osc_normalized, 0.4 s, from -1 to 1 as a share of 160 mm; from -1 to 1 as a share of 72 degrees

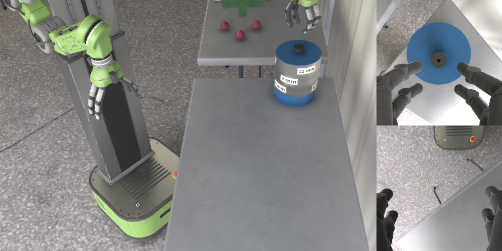R 342 -183 319, 0 0 -100, 0 100 0, 126, tips 18 -74 147, 18 74 147, -18 74 147, -18 -74 147. L 521 531 320, 1 0 -100, 99 -12 1, 48, tips 19 32 146, 18 -32 147, -18 -33 147, -18 32 146. Base. Camera 1269 -616 1132, -57 44 -69, 68 73 -10

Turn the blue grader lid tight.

done
